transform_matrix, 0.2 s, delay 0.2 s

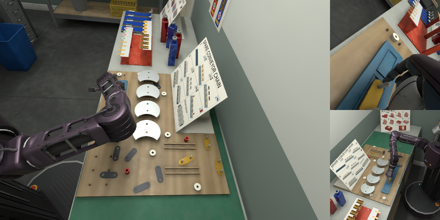R 521 -58 872, 4 -11 -99, 76 65 -4, 32, tips 13 8 104, 13 68 105, 5 38 54, -9 36 48, -18 35 44. Base. Camera 177 -561 1527, 53 32 -78, 63 -77 11
matrix: -0.647 0.762 0.041 0.521 0.755 0.647 -0.110 -0.058 -0.111 -0.040 -0.993 0.872; gripper: 0.032; thumb: 0.013 0.008 0.104; index: 0.013 0.068 0.105; middle: 0.005 0.038 0.054; ring: -0.009 0.036 0.048; little: -0.018 0.035 0.044
base: 0.000 0.000 0.000

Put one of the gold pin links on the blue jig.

matrix: -0.630 0.763 0.144 0.519 0.746 0.646 -0.162 -0.057 -0.217 0.005 -0.976 0.870; gripper: 0.017; thumb: 0.013 0.015 0.104; index: 0.013 0.061 0.105; ring: -0.009 0.035 0.048; little: -0.018 0.035 0.043
